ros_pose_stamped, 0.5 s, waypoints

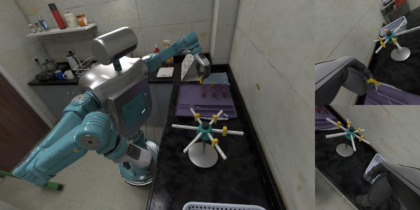R 489 -308 313, -24 -9 -97, 84 47 -26, 52, tips 15 14 124, 21 80 125, 4 80 125. L 435 322 317, 1 0 -100, -96 28 -1, 10, tips 15 -33 124, 24 -58 125, 7 -59 125. Base. Camera 737 -425 766, -53 57 -62, 79 59 -14
right_pose: {position: {x: 0.4890, y: -0.3079, z: 0.3130}, orientation: {x: -0.503, y: -0.854, z: 0.103, w: 0.082}}
right_gripper: {position: 0.0518}
right_thumb: {thumb_x: 0.0150, thumb_y: 0.0135, thumb_z: 0.1241}
right_index: {index_x: 0.0211, index_y: 0.0802, index_z: 0.1253}
right_middle: {middle_x: 0.0041, middle_y: 0.0804, middle_z: 0.1249}
left_pose: {position: {x: 0.4346, y: 0.3223, z: 0.3170}, orientation: {x: -0.601, y: 0.799, z: -0.005, w: 0.003}}
left_gripper: {position: 0.0101}
left_thumb: {thumb_x: 0.0155, thumb_y: -0.0334, thumb_z: 0.1243}
left_index: {index_x: 0.0238, index_y: -0.0584, index_z: 0.1253}
left_middle: {middle_x: 0.0065, middle_y: -0.0586, middle_z: 0.1254}
base: {forward: 0.0000, left: 0.0000, turn_left: 0.000}

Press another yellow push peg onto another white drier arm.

right_pose: {position: {x: 0.4892, y: -0.3090, z: 0.3120}, orientation: {x: -0.503, y: -0.854, z: 0.103, w: 0.083}}
right_gripper: {position: 0.0513}
right_thumb: {thumb_x: 0.0148, thumb_y: 0.0137, thumb_z: 0.1240}
right_index: {index_x: 0.0211, index_y: 0.0799, index_z: 0.1250}
right_middle: {middle_x: 0.0041, middle_y: 0.0805, middle_z: 0.1248}
left_pose: {position: {x: 0.4352, y: 0.3207, z: 0.3170}, orientation: {x: -0.600, y: 0.800, z: -0.004, w: 0.003}}
left_gripper: {position: 0.0000}
left_thumb: {thumb_x: 0.0154, thumb_y: -0.0399, thumb_z: 0.1231}
left_index: {index_x: 0.0232, index_y: -0.0549, index_z: 0.1242}
left_middle: {middle_x: 0.0063, middle_y: -0.0551, middle_z: 0.1238}
base: {forward: 0.0385, left: -0.0742, turn_left: 0.185}
